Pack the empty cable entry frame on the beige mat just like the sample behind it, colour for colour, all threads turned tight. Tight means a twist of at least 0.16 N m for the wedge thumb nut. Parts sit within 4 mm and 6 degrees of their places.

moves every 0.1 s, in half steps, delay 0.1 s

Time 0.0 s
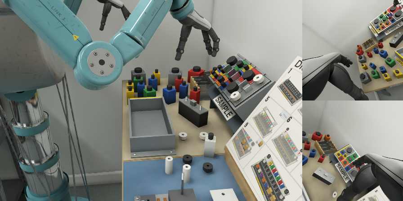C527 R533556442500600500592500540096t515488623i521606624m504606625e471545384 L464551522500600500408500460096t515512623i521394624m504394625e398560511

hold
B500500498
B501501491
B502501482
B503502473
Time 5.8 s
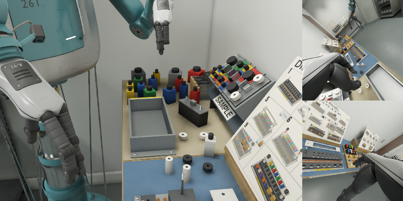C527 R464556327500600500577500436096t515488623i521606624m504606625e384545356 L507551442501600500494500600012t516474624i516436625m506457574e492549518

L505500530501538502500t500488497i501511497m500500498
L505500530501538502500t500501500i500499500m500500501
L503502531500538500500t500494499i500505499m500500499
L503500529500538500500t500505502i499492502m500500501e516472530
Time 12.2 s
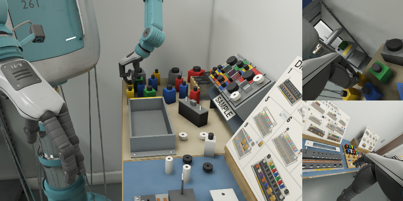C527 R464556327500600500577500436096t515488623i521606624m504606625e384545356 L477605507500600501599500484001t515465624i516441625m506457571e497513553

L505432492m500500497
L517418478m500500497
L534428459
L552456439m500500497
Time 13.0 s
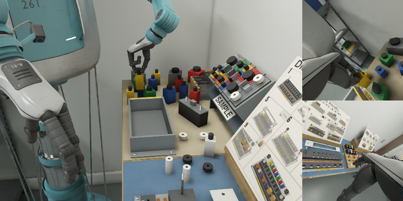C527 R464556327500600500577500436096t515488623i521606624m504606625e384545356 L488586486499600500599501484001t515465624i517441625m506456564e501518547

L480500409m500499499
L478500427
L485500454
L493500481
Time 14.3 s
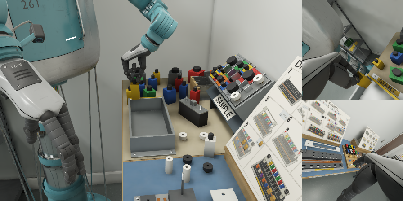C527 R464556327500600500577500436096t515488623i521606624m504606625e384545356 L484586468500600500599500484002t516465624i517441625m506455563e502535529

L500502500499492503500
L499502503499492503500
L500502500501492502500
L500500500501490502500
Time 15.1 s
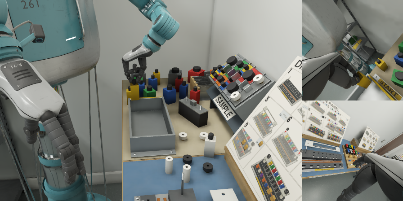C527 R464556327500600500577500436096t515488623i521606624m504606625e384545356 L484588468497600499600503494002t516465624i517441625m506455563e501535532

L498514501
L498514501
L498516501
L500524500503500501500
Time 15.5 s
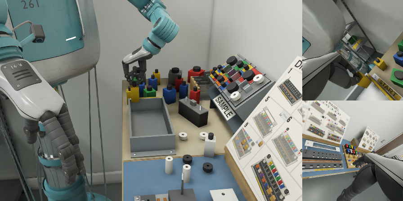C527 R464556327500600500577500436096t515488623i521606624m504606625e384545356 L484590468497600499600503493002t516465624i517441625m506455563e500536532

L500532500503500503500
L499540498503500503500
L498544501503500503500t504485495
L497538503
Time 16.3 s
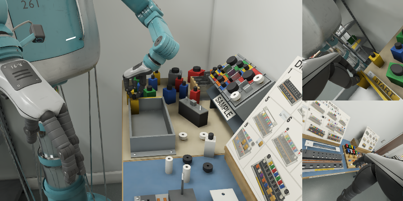C527 R464556327500600500577500436096t515488623i521606624m504606625e384545356 L484604468495600502600505494002t517465624i517441625m506455563e497540528

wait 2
Lt501492498i500508498
Lt500499500i500501500
Lt500501500i500499500
Lt500502500i500498500
hold
Lt501502500i500498500
hold
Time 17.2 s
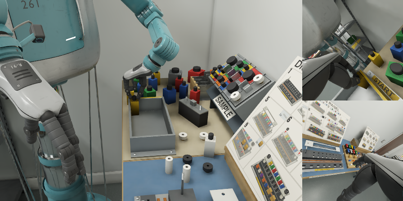C527 R464556327500600500577500436096t515488623i521606624m504606625e384545356 L484604468495600502600505494007t517469624i517438626m506455563e497540528

Lt500501500m500500501
Li499499500m500501505
Lt499500500m500500506
L500488504t499501500m500502505
L501464513500504500500m500500506
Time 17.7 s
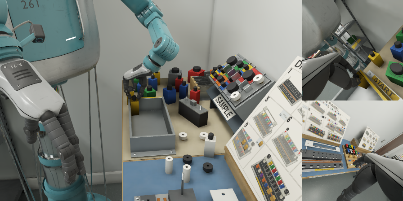C527 R464556327500600500577500436096t515488623i521606624m504606625e384545356 L484603469495600502600505494007t516469624i516437626m507456569e498540529

L505460536498514501500t499501500m500500505
L509476569497526499500
L510494593497534497500m500500502
L511500601499538496500
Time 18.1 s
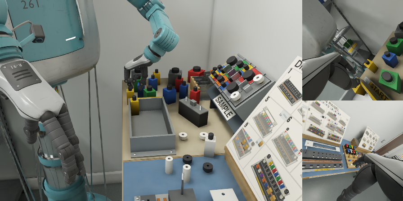C527 R464556327500600500577500436096t515488623i521606624m504606625e384545356 L485598479496600501598504481008t516470624i516437626m507456573e499534534

L511500601499538496500
L510500599499536496500
L510500586497532497500
L507500568499526498500
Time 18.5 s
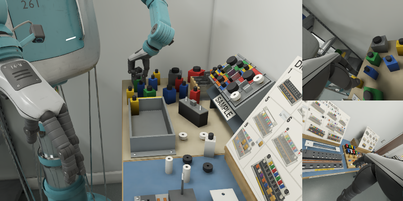C527 R464556327500600500577500436096t515488623i521606624m504606625e384545356 L487598500499600500589501455008t515470624i516437626m507457574e500521546

L504500544499518498500
L503500518
hold
hold
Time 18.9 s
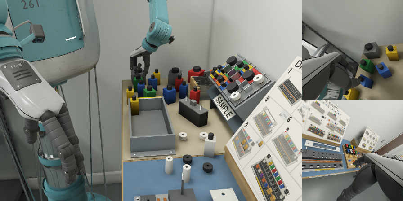C527 R464556327500600500577500436096t515488623i521606624m504606625e384545356 L488598507500600499584499446008t515470624i516437626m507457574e500514550

hold
L500500500
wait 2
Le493506503
Le481518507
Le473528508
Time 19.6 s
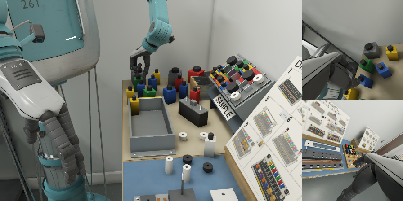C527 R464556327500600500577500436096t515488623i521606624m504606625e384545356 L488598507500600499584499446008t515470624i516437626m507457574e500514550

Le469532510
Le465534509
Le460540507
Le455544505
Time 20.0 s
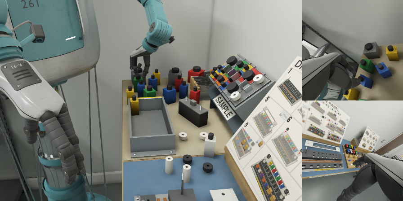C527 R464556327500600500577500436096t515488623i521606624m504606625e384545356 L488598507500600499584500446008t515470624i516437626m507457574e491522553

Le449548502
Le454544498
hold
hold
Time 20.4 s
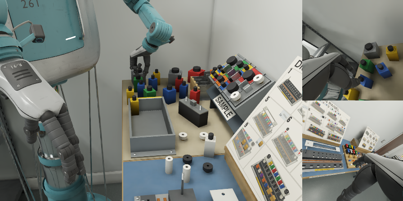C527 R464556327500600500577500436096t515488623i521606624m504606625e384545356 L488598507500600499584500446008t515470624i516437626m507457574e483530553

hold
L502516499502500499500t499503500i499497499
L502530499e512502491
L500534500t500502500e520494490
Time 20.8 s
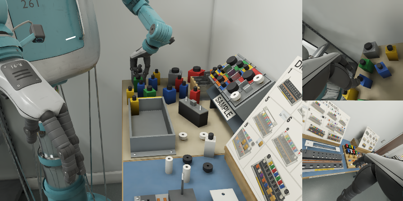C527 R464556327500600500577500436096t515488623i521606624m504606625e384545356 L488600507500600500584500446010t515471624i515436625m507457574e483531552

L501528502t500501500e519492493
L500516500e511496496
L500506500
L500500500
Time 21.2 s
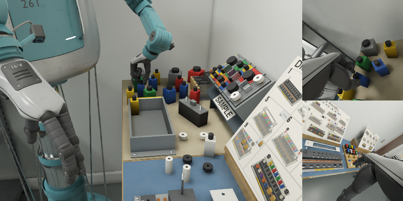C527 R464556327500600500577500436096t515488623i521606624m504606625e384545356 L488605507500600500584500446012t515472624i515434625m507457574e486530551

hold
Lt500497500i500501500
Lt500495500i500503500
Lt500495500
Lt500495500i500503500
Lt500496500i500504500
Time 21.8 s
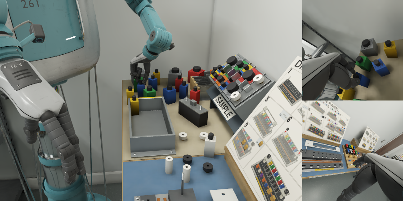C527 R464556327500600500577500436096t515488623i521606624m504606625e384545356 L488605507500600500584500446006t515468624i515436625m507457574e486530551

Lt500496500
Lt500496500i500504500
Lt500497499i500502499
Lt501491497i501508498m500500498
Lt501486494i502513495m500500497
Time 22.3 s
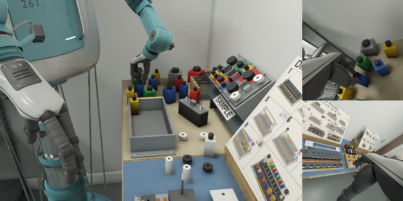C527 R464556327500600500577500436096t515488623i521606624m504606625e384545356 L488605507500600500584500446002t515465624i515439625m507457574e486530551

L500496500t501485495i502514495m500500497
L500468500t501485495i502515495m500500497e522470507
L501436497m500500497e537446512
L503416486500496500500m500500497e537446507
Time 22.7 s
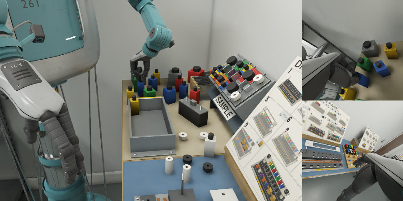C527 R464556327500600500577500436096t515488623i521606624m504606625e384545356 L488600507501600500584500446001t515464624i516440625m507457570e488528552

L503416473501492502500m500500497e538454498
L503440473501480502500e527466498
L502470478500468500500m500500497e511478502
L501488480500460500500
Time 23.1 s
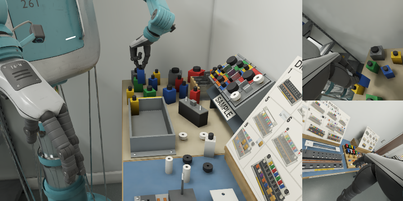C527 R464556327500600500577500436096t515488623i521606624m504606625e384545356 L489586502500600500591500458001t515464624i516440625m507456567e495517553

L503492480500460500500m500500497
L502492478500460500500
L503494475500460500500
L504496473498460501500m500499498
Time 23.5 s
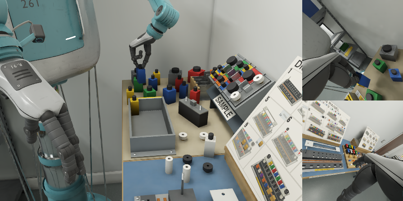C527 R464556327500600500577500436096t515488623i521606624m504606625e384545356 L489584497500600501599500487001t515464624i516440625m507456564e495515554

L502498471498460501500
L502498471500460500500
L503500469500460500500
L503500469500460500500
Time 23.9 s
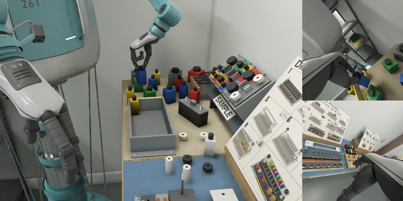C527 R464556327500600500577500436096t515488623i521606624m504606625e384545356 L490584492500600501599500512001t515464624i516440625m507455562e494515554

L503500469500460500500
L503500469500460500500
L503500469498460501500
L503500469498460501500
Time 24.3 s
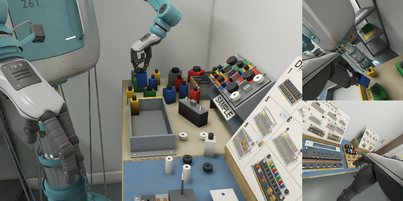C527 R464556327500600500577500436096t515488623i521606624m504606625e384545356 L491584485499600501590500544001t515464624i516440625m507455562e491517555

L503500469500460500500e481516505
L503500469500462500500
L503500469499462498500
L503500469499460498500
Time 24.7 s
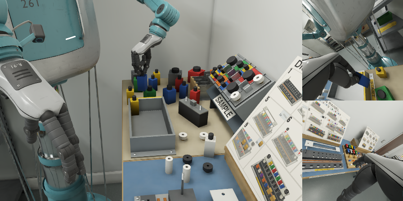C527 R464556327500600500577500436096t515488623i521606624m504606625e384545356 L491584479499600500576500565001t515464624i516440625m507455562e489520556

L503498469500460500500
L503500469500460500500
L501502470500462500500
L501512476500468500500
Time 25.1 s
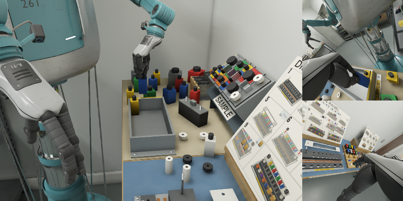C527 R464556327500600500577500436096t515488623i521606624m504606625e384545356 L492584472499600501554500584001t515464624i516440625m507455562e485523556

L502518482498476501500
L500514489499488498500
L500506496499496498500
hold
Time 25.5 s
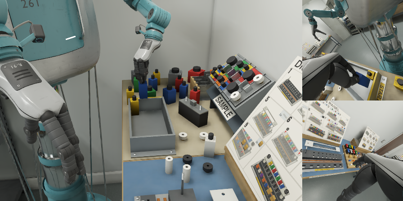C527 R464556327500600500577500436096t515488623i521606624m504606625e384545356 L492587469500600500541500591001t515464624i516440625m507455562e482527556

hold
hold
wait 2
L501506502497502503500
L501512502495504504500
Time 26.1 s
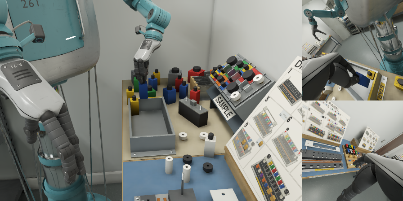C527 R464556327500600500577500436096t515488623i521606624m504606625e384545356 L492587469499600499542501591001t515464624i516440625m507455562e481527556

L499514503496504501500
L498514501
L498514501
L498516501
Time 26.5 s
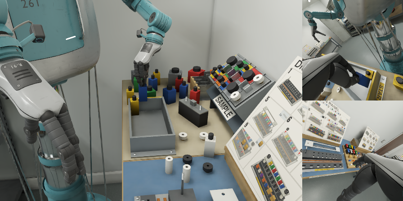C527 R464556327500600500577500436096t515488623i521606624m504606625e384545356 L492590469498600497543503590001t515464624i516440625m507455562e481528556

L500524500501500502500
L502532499501500504500
L500538500503500503500
L498542501503500503500
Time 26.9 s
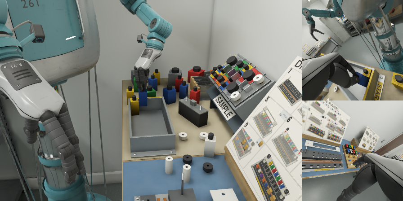C527 R464556327500600500577500436096t515488623i521606624m504606625e384545356 L492597469496600499543503590001t515464624i516440625m507455562e480531553

L497540503503500503500
L497532503
L498522501
L500512500
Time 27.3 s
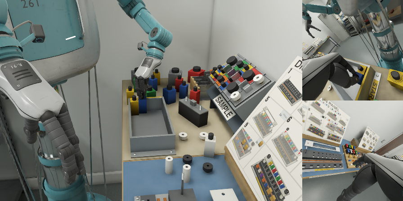C527 R464556327500600500577500436096t515488623i521606624m504606625e384545356 L491603470495600500543502590001t515464624i515440625m507455562e479534552

L500506500
hold
Lt502486495
hold
Lt502489497i502511496
Lt501496499i501504499
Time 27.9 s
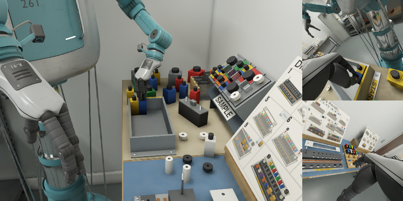C527 R464556327500600500577500436096t515488623i521606624m504606625e384545356 L491604470495600500543502590001t515464624i516440625m507455562e478535551

Lt500501500i500499500
Li500498500
Lt500502500i500498500
Li500498500
L502496499
L512476504500502500500i499500500
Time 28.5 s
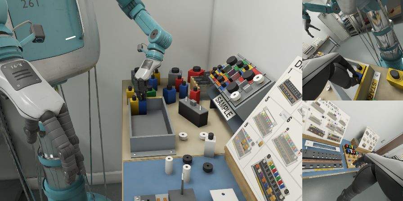C527 R464556327500600500577500436096t515488623i521606624m504606625e384545356 L491604470495600500543502590006t515467624i516437625m507455562e478535551

L528456511500504500500t500502500i500501500m500501505
L558466523499510498500i500501500m500501506e529476504
L588488533499514498500t500502500e534488489
L605500539499514498500t500502500m500502504
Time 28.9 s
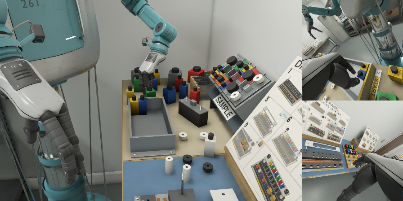C527 R464556327500600500577500436096t515488623i521606624m504606625e384545356 L500598473496600500548502588006t515468624i515437625m507457567e484531552

L608500540499514498500m499502504
L606500541501516497500
L603500540500516496500
L602500538500516496500m500499502
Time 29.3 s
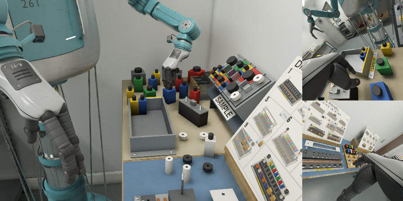C527 R464556327500600500577500436096t515488623i521606624m504606625e384545356 L520598481497600500556502583007t515470624i516437625m506459571e491530547

L600500537501514497500
L582500530501512497500
L558502523501508497500m500499501
L530502512501504497500m500499501
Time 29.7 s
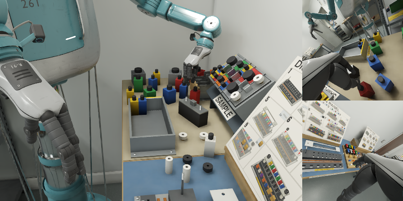C527 R464556327500600500577500436096t515488623i521606624m504606625e384545356 L541598489499600499565501576007t515470624i516437625m506458573e501531535

Lm500499501
Lm500499501
hold
hold
